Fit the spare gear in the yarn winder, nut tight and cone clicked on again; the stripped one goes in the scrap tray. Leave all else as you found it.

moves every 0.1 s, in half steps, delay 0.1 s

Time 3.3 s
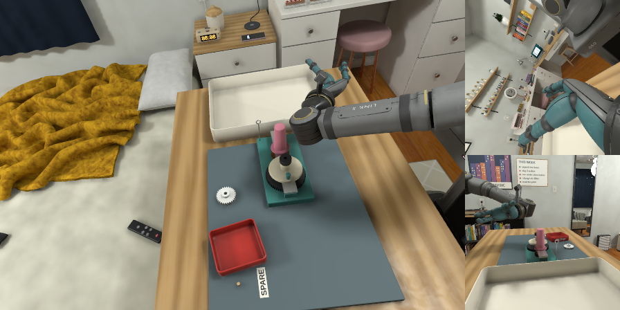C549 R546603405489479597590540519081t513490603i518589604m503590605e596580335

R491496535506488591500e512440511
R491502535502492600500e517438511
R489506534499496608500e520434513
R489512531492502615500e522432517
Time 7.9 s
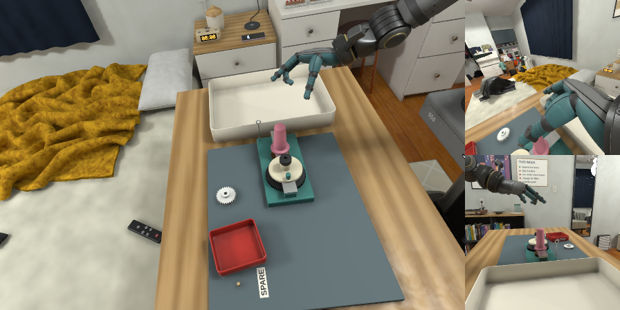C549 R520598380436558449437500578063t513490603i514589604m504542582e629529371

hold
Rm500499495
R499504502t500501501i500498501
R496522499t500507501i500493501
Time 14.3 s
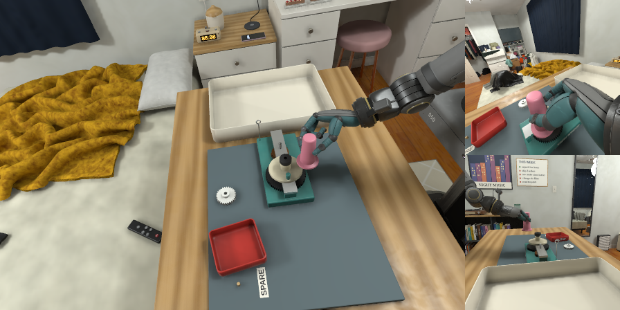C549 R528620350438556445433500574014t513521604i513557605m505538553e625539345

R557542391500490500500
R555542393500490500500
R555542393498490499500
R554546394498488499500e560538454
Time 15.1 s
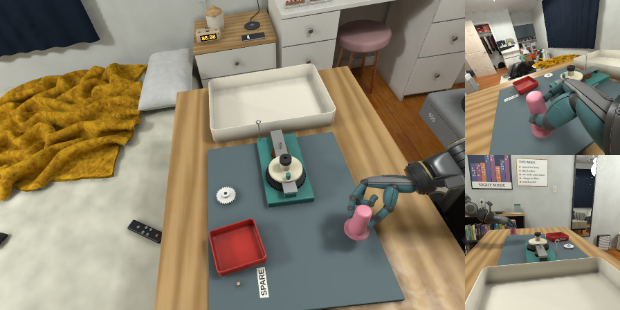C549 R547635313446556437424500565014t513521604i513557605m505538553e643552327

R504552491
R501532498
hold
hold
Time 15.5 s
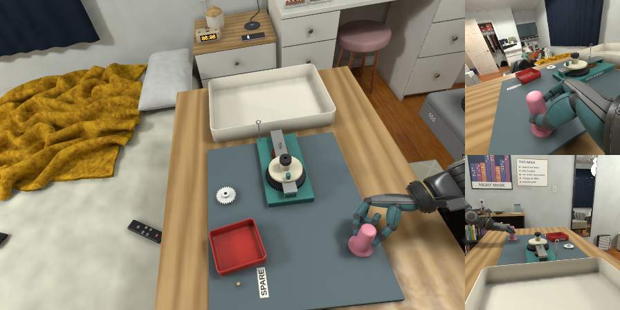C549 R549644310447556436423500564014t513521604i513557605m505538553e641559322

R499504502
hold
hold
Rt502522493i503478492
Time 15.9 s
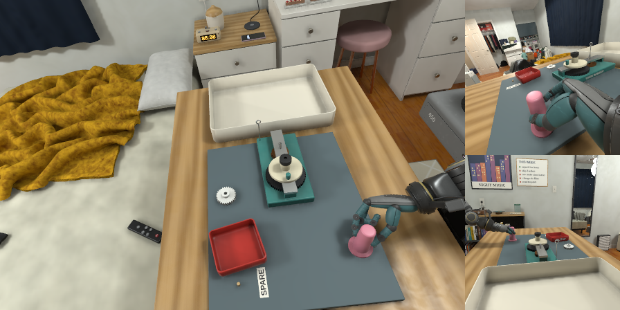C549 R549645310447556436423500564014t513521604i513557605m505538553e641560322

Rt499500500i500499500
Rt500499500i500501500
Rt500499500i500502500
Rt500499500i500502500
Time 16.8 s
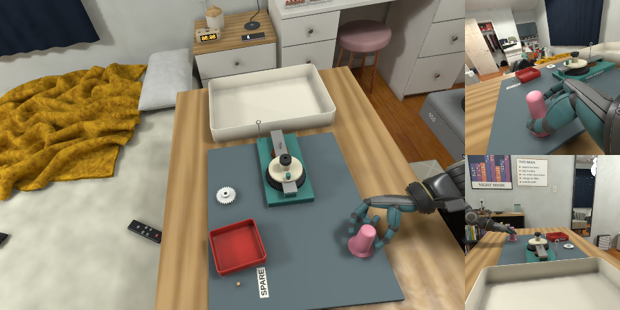C549 R549645310447556436423500564031t513510604i513569605m505537557e641560322

Rm500500504
Rm500499504
R499490502
R499470502m500500501
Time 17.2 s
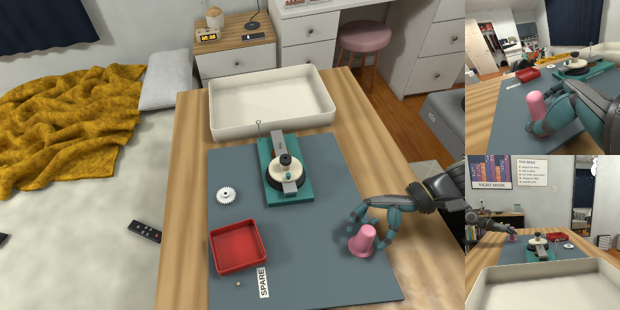C549 R549645310447556436423500564033t513508604i513571605m505537562e641560322

R499446502
R498428503e530442542
R499420502e534442547
R497422501e535448548
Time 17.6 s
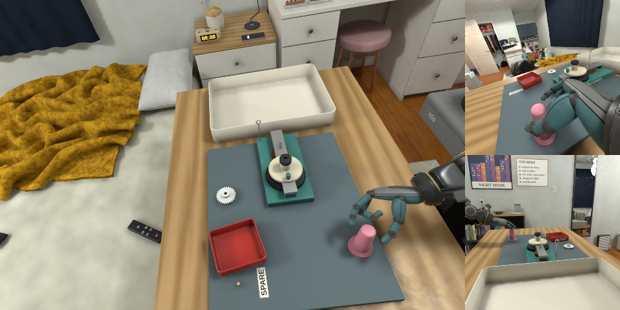C549 R549635310447556436423500564034t513508604i513571605m505537562e643553326

R499440502
hold
hold
hold
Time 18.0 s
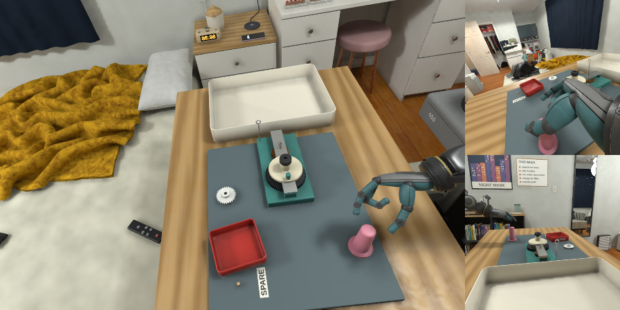C549 R549625310447556436423500564034t513508604i513571605m505537562e648546332

R496502502
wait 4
R498502503
hold
hold
hold
R496504502
R492506502503500499500
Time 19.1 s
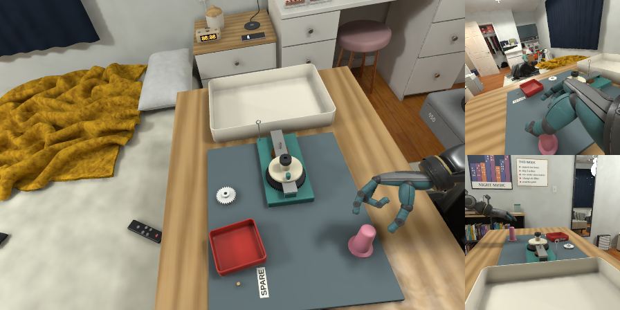C549 R548625310447556436423500564034t513508604i513571605m505537562e648546332

R481510504509498494500
R464518507519494489500
R444524515529492481500
R426526527541488475500
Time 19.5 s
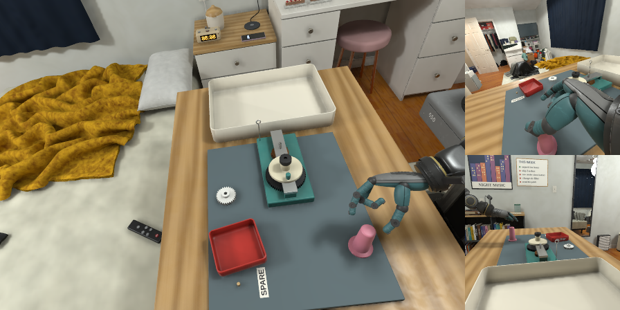C549 R546626310449560438422499563034t513508604i513571605m505537562e646547332

R413524547550486469500
R402516574557482466500
R400508599560482465500
R403496623561482464500e404496542
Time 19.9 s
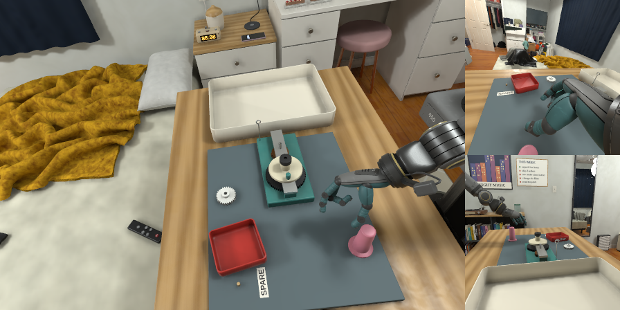C549 R533631317466582455417496556034t513508604i513571605m505537562e632547332

R413486639558484464500e415500544
R429478645551486467500
R447474636543490471500
R464476614533494476500
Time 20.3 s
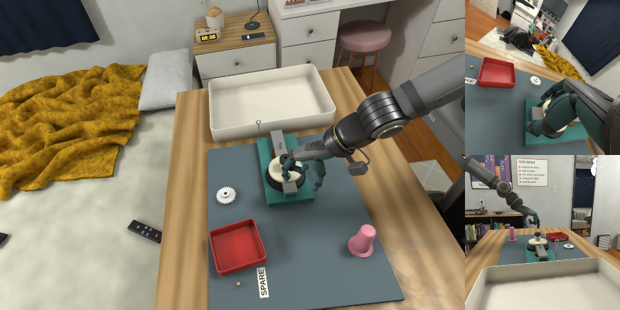C549 R518630340488598484411497546034t513508604i513571605m505537562e616547340

R478484579523496484500
R490492544
hold
R499500504501500498500
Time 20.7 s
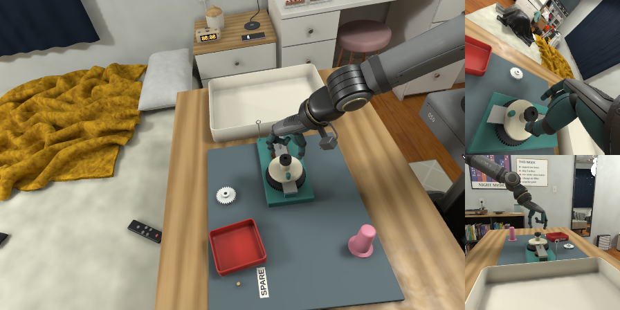C549 R514626356500600499410500543034t513508604i513571605m505537562e610548344

hold
R499502502
hold
Rt500499500i500502500m500500502
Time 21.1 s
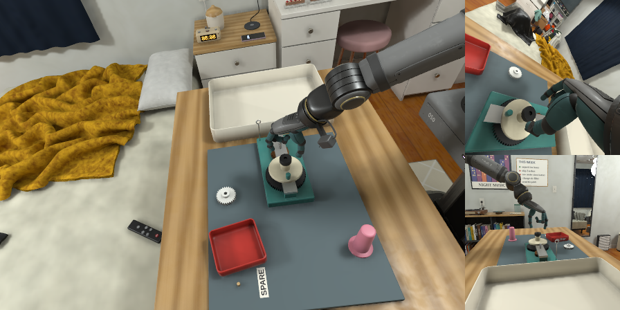C549 R514626357500600500410500543034t513508604i513571605m505537562e610548345

Rt500494501i502508501m499502515
Rt500488501i505511501m499515533
Rt500484500i505516499m500543540
Rt500487498i506511498m501546529
Rm501537511
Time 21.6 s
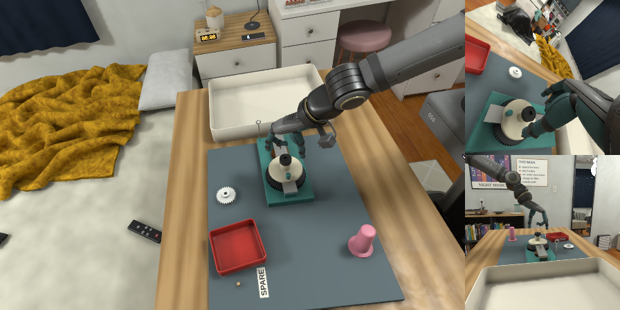C549 R514626357500600500410500543056t513497605i517582606m504549594e610548345

Rm501521500
Rm500510499
hold
hold
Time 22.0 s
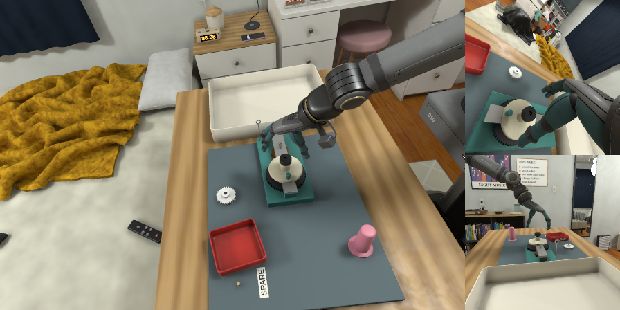C549 R514626357500600500410500543081t512489603i520589604m505588605e610548345

R499502502500520500500t500503501i500494501m500496500
R499502502500542500500t500508501i500488501m500491500
R500502500500574500500t500512501i500485501m500488500
R500502500500596500500t500512500i500488500m500488500
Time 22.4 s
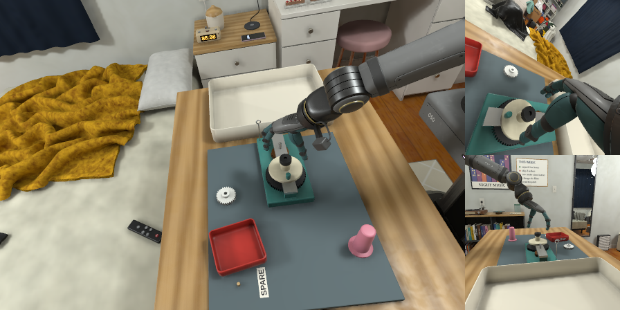C549 R514626357501600500417501555076t513494604i520580605m505584605e610550342

R500502500502610501500t500512500i500488500m500488500
R500504500502614501500t500512500i500495500m500488500
R499504502502610501500t500506500i500495500m500495500
R502506501500600500500t500505500i500497500m500495500
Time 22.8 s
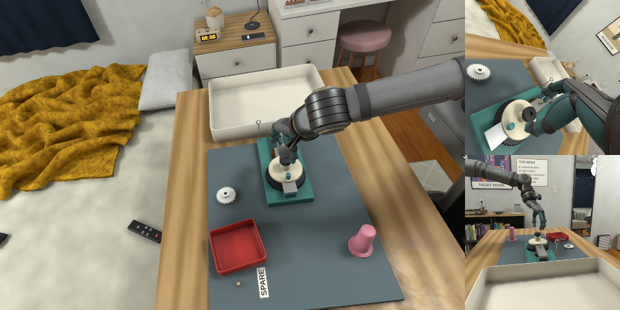C549 R514626357500600500466500594048t513508604i520568605m505569605e604564334

R503512502500578500500t500501500i500499500m500499500
R504522501500558500500t501511499i499495499m500494499
R504528501498544499500t500501500i500499500m500498500
R503530499498538499500t500508499i499495499m500496499
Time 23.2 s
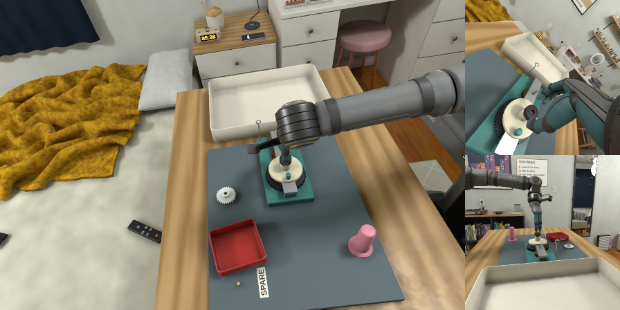C549 R514628357499600501511500599038t513514604i520565605m505565605e593576340

R502528501498532499500t500498500i500502500m500501500
R502524501500528500500
R501516503500518500500m500502501
hold
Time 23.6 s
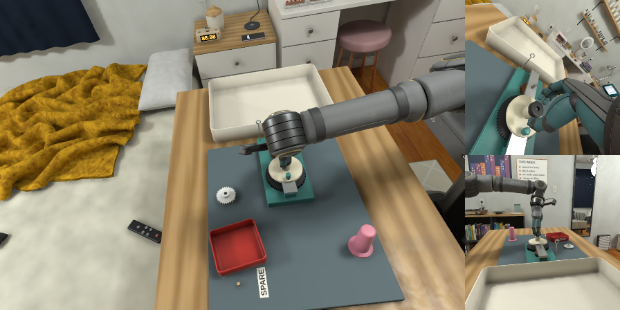C549 R514632356500600500529500596038t513515604i520565605m505565605e586584347

hold
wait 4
R502502501
R504502501
hold
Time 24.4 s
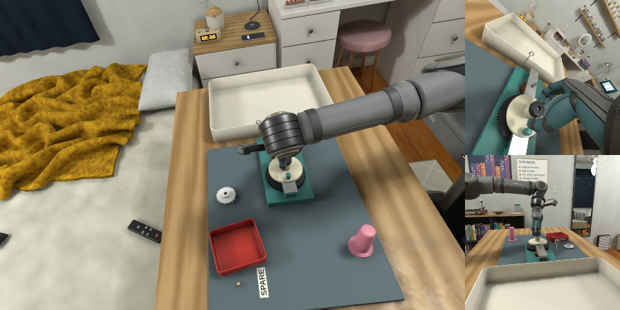C549 R514633357500600500532500595040t513514604i520566605m505566605e585586350

hold
hold
R499502502
Rt500503501i500498501m500497500
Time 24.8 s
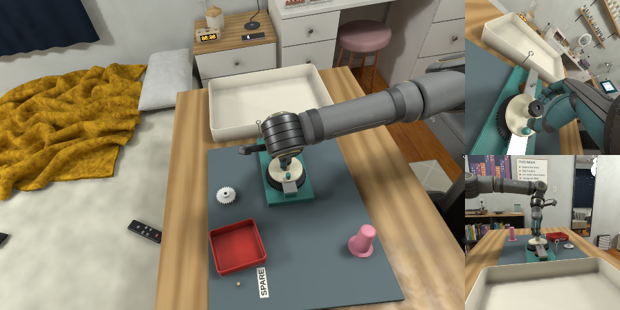C549 R515633356500600500531500595040t513514604i520566605m505566605e586585348

Rt500508501i500492501m500491500
Rt500511500i500488500m500488500
Rt500505499i500497499m500497499
Rt501519495i499491498m500492497
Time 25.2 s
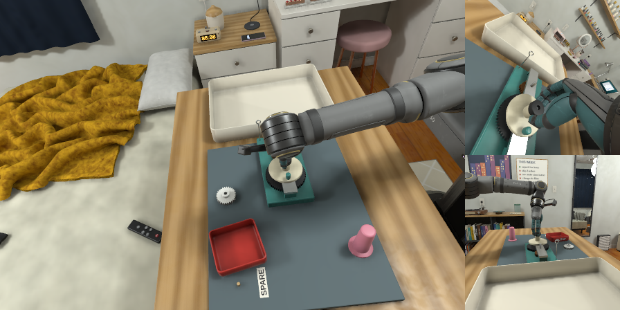C549 R515633357500600500532500595025t513521605i520559606m505558606e585585349

Rt504533486i498484495m500486493
R501500503500498500500t505540478i497478492m499480491
R501500503500486500500t505536481m499482492
R499500502500470500500t504531486i498481494m499484494
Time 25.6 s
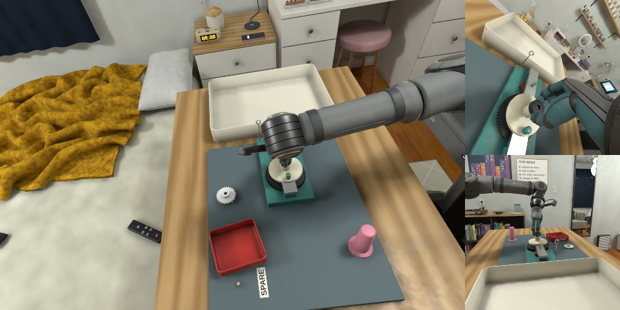C549 R515633356500600500531500595021t513524604i519559605m504557604e585585349

R501500503500440500500t504529487i499482494m501486494
R499500502500410500500
R499500502500386500500t502530486m501486494
R498500503500374500500t500531485i499481494m501485494
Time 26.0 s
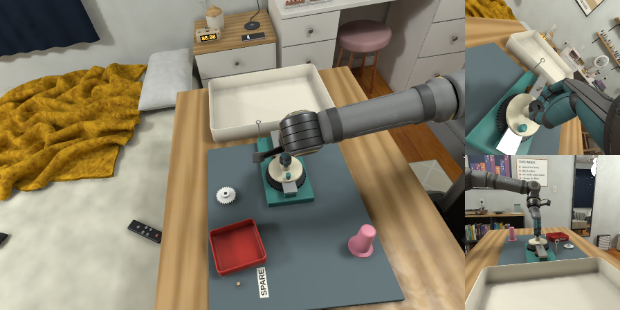C549 R515633356500600500495500600021t516524604i519559605m504556605e594577338

R496500502500368500500
R497502501502368501500t500530486i498482494m501486494
R497504501500368500500t502529487i497484495m500486494
R500506500500368500500t503527489i497486496m500487495
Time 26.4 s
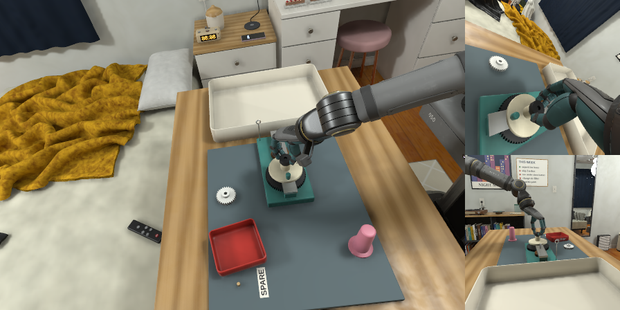C549 R515633357501600500427501568021t511523604i521558605m505557605e607559335

R498504499499376502500t504526490m499488495
R499504497499386502500i498487496e478432661
R499502497499394502500t504525490e474462661
R498502499500394500500t505526490i498486496e471488654
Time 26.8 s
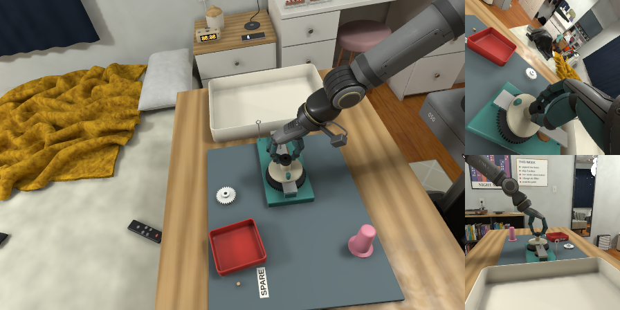C549 R515633357501600501400501504021t511524604i520558605m504557605e606544357

R498502499498392499500t505528488i499484495m500486494
R497502498496384499500t506530487i499483495m500485494e464532628
R498500496496376499500t506531486
R498500496496370499500
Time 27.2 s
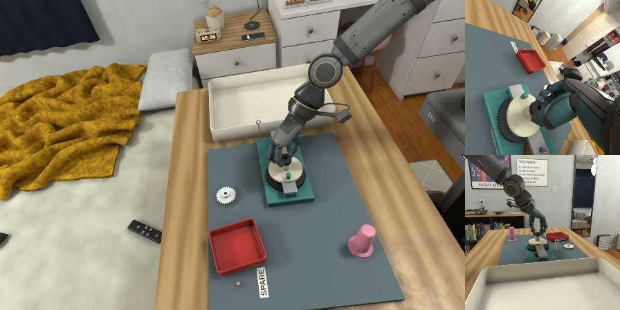C549 R515633357500600502418502443021t511523604i521557605m504556605e600544381

R498500496496368499500t505530487i497485495
R499502497497368498500t505530487i497486495m501488495
R499502497497368498500t505528489i497487496m501489496
R501502498498382499500t504527489i498488496m501490496
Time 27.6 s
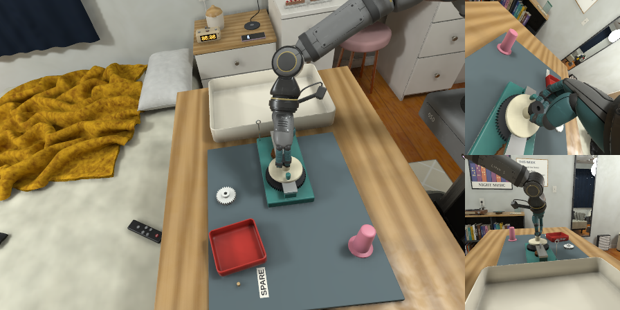C549 R514632357499600501481501402021t513522604i520557605m504555604e590557392

R501502498498400499500t503527490m500491496
R504502501499434497500t502526490
hold
hold
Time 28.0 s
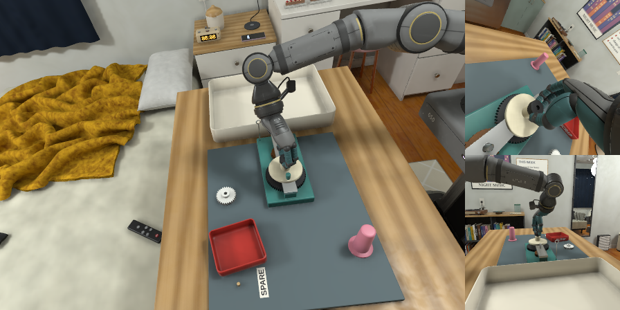C549 R514632357499600500535500406022t514522604i520558605m505555605e580578385

Rt502528489i498486496m500490496
Rt502529488m500489495
Rt502525490i498487496m500490496
R503502499498506499500t501511498i499495499m500496499
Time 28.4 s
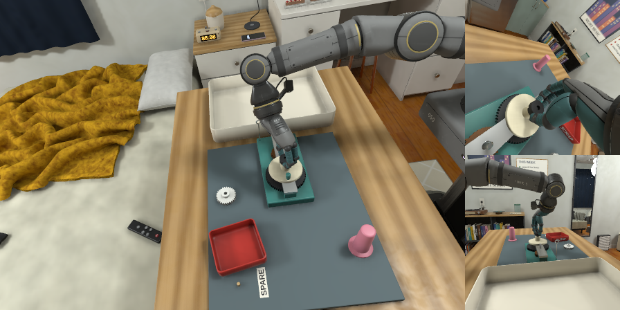C549 R514632357499600500537500407022t513523604i521558605m505556605e579581384

R503502499498514499500t501500500i500501500m499500500
R503502499500538500500t501499500m500501500
R502502501501566498500t501499500i500502500m500502500
R503502502501592498500t501499500i500503500m500503500
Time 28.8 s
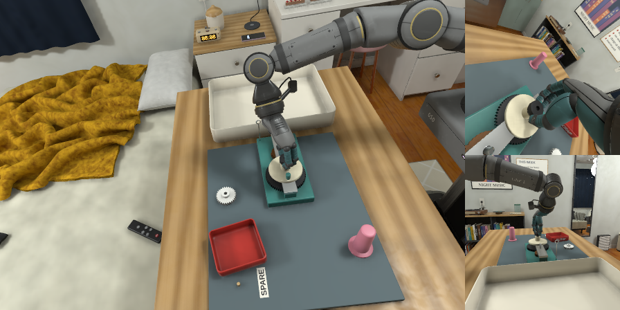C549 R514632357499600500525500403026t513519605i521559605m505557605e581577386

R503502502498612499500t501496500i500505500m500505500
R503502502498624499500t501494499i500505500m500506500
R503502502500630500500i500503500
R502504504500630500500t500498500
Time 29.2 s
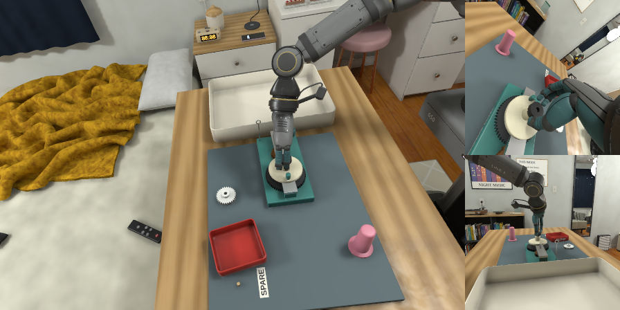C549 R514632356500600500462500408035t513515604i521564605m505562605e590557392

R503506502500630500500
R501506503500626500500
R499504502502618501500t499501500
R497500501502608501500e538482350
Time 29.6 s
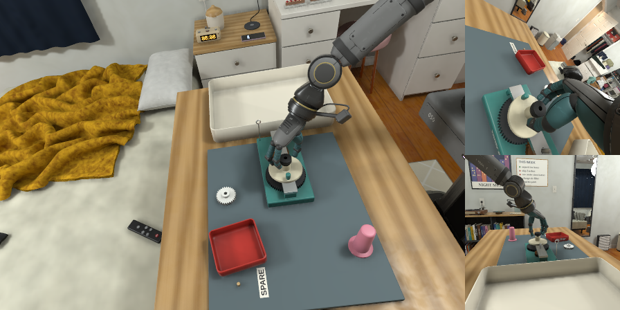C549 R515633357502600500408501460038t513514604i521564605m505564605e600544382

R498498499502606501500e538506340
R497498501502610501500
R497498501503618502500
R496492499505624503500
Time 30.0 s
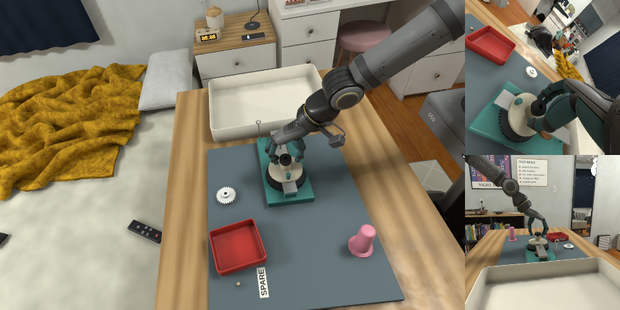C549 R515634357502600498403503523037t512514604i521564605m505564605e605544357

R495492497507628504500
R495494497506630502500
R498500496504632501500
R499504497503632499500
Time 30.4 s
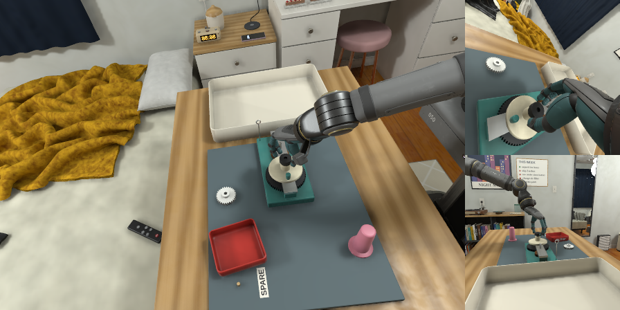C549 R514632357500600499445501584037t512514604i521564605m505564605e606561334

R503506499503624499500
R502506501501606498500
R503504502501588498500
R502502504499558497500
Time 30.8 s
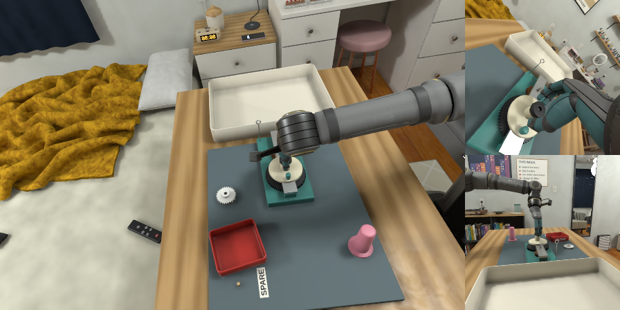C549 R514632357499600500512500599037t512514604i521564605m505564605e593578339

R502502504498532499500
R502502504
R502502501500502500500
hold
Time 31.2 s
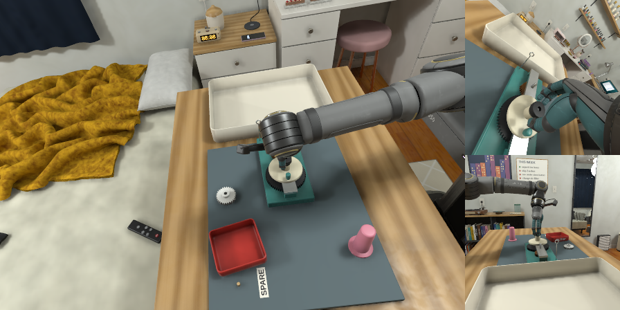C549 R514632357500600500532500595037t512514604i521564605m505564605e585586350

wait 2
Rt500502500i499498500m500499500
Rt500505500i499495500m500495500
hold
Rt500504500i500495500m500495500
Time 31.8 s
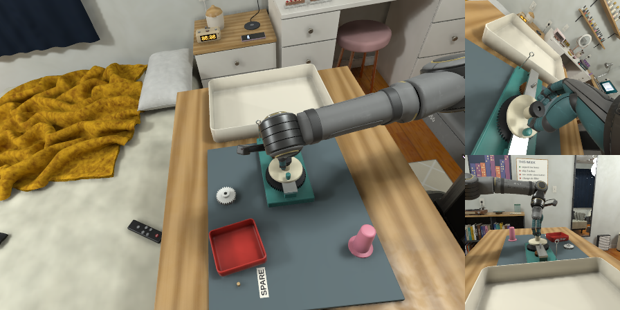C549 R514633357500600500531500595034t513516604i520562605m505562605e585586350

Rt500504500i500495500m500495500
Rt500504500m500498500
Rt500504500i500501500m500501500
Rt501512497i499494498m500494498
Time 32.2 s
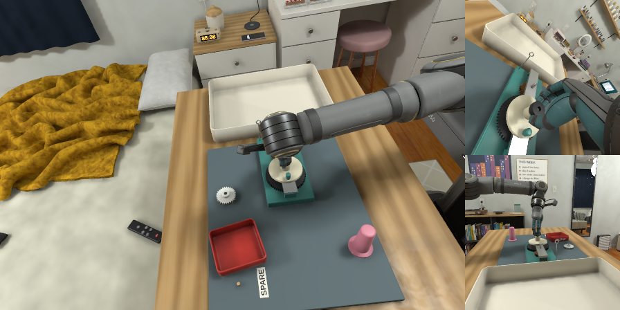C549 R514632357500600500531500595026t513520605i520558606m505559605e585586350

Rt503528489i498485495m500485494
Rt505537481i498478492m499479490
Rt504534483i498480493m499481491
R499502502500484500500t503533484
R501500503500462500500t502530487i496483494m500482493
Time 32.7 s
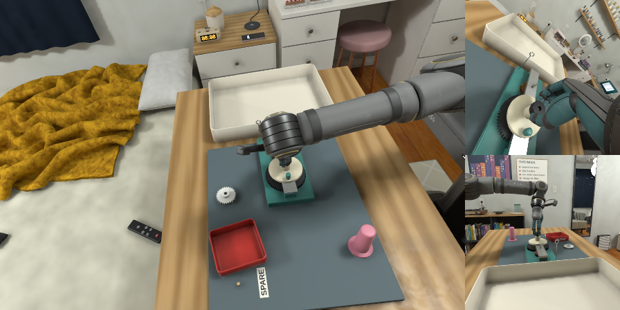C549 R514633357500600500531500595021t514523604i522556605m504557605e584586350

R502500501500428500500t501526490i497486496m501485495
R502500501500400500500t500519493i498490497m501489496
R502500501500380500500t500514496i499492498m501491497
R503502502500372500500t500513496i499493498m500492497
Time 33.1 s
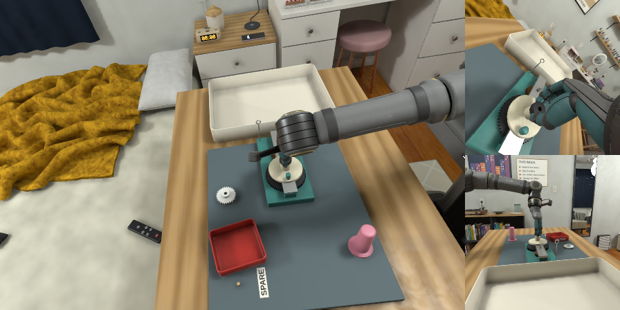C549 R514633357500600500498500600022t513523604i520556605m505557605e595576338

R502502504500370500500t500512497
R501502503500372500500
R501504503500372500500t501515496
R502506504500372500500t501520494i498491498m500491497
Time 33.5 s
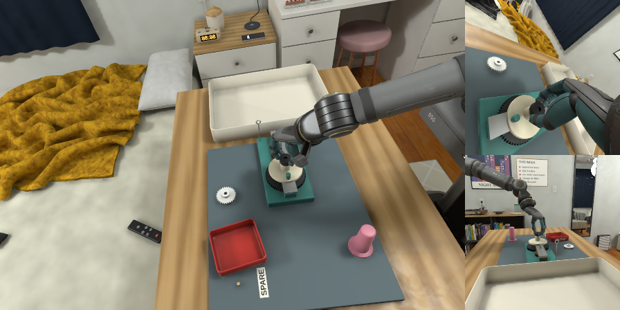C549 R514633357501600500430501571023t513521604i521556605m505557605e607558336

R502504501499378502500t502523492i498489497m500489496
R502502501499386502500t501525491i498487496m500488495e476438672
R499502502499392502500e473468665
R499502502500392500500m500487495
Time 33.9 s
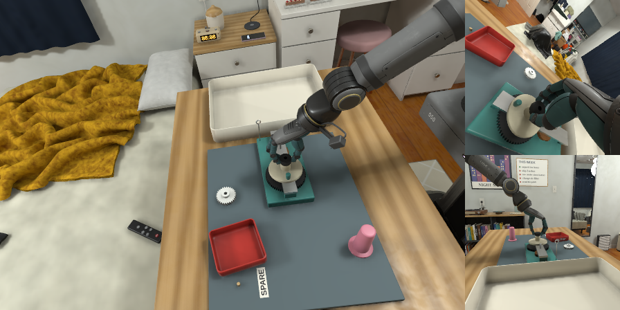C549 R515633357501600500400501506022t513522604i521557605m505557605e605543359

R497500501497390501500
R497500501496382499500t502522492m500488495e463538627
R497498501496376499500t502521493i497489497m500489496
R497500501496372499500t502519494m500490497
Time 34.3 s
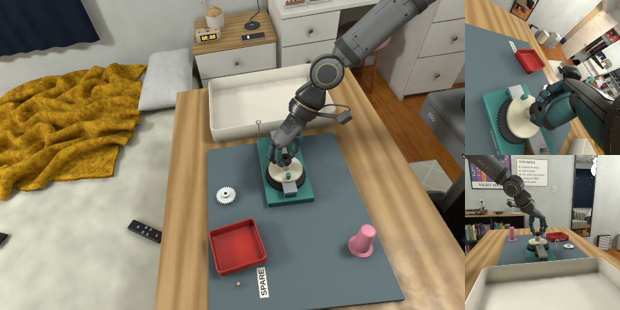C549 R515633357500600502417501445022t512522604i521556605m505557605e599545384

R497500501496372499500t502519494i498491497m500491497
R497500501496372499500t502518495i499492498m501493498
R498500503497374498500t501517495i499493498m501494498
R498500503498388499500t500516496i499494499m501495499
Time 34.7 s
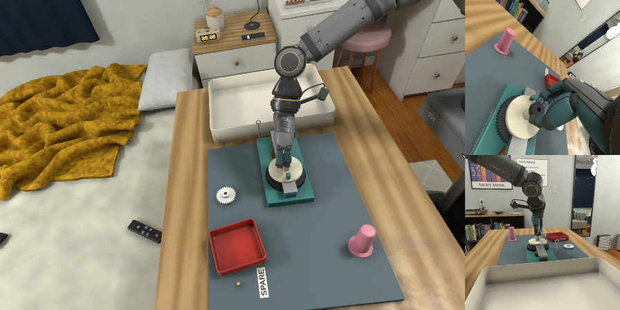C549 R514633357499600501478501403022t513520604i520555605m505555605e589559393

R499500502498410499500t499516496m500496498
R501502503500444500500t498515496
R502502501501472498500
Rt498514497
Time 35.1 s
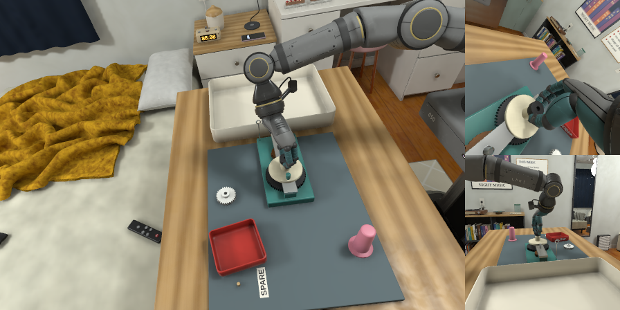C549 R514632357499600500534500406023t515520604i520557606m506555605e580578385

Rt498516495i499491497m500494498
Rt498519495m500493498
Rt499515496i499493498m500495498
R499500502498508499500t500505499i499498500m500498499
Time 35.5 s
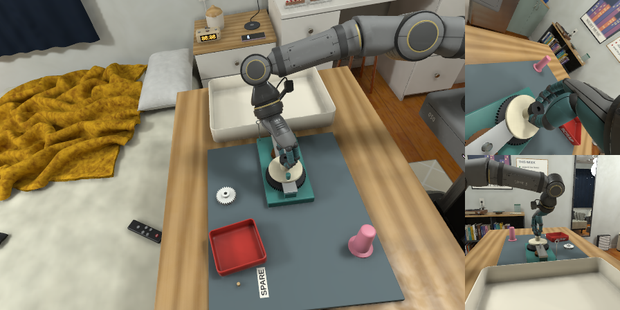C549 R514632357500600500538500408023t514520604i520556605m506555605e579581384

R499500502498520499500t501499500i500501500m500501500
R499500502500546500500t500499500i500502500m500502500
R501500503500574500500t500498500i500502500m500502500
R502502504500598500500t500498500i500503500m500503500
